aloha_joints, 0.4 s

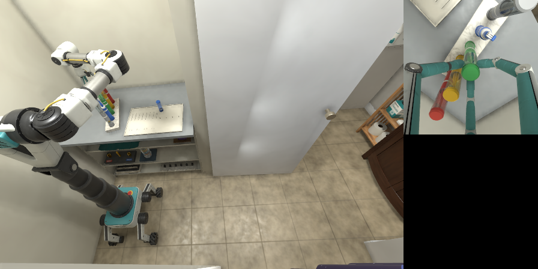R joints 91 24 -90 101 91 -89 -33, 565 -5 243, -1 1 -100, -34 94 1, 26, tips 0 -19 199, 16 9 199, -18 10 199. Torso joints 485. Base. Camera -407 -776 998, 59 7 -81, -2 -100 -9
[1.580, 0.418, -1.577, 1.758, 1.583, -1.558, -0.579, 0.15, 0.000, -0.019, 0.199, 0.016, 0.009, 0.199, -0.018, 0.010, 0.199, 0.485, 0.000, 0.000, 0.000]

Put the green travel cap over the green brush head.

[1.572, 0.418, -1.581, 1.758, 1.574, -1.553, -0.578, 0.06, 0.000, -0.008, 0.195, 0.001, 0.001, 0.193, -0.001, -0.001, 0.193, 0.485, 0.000, 0.000, 0.000]
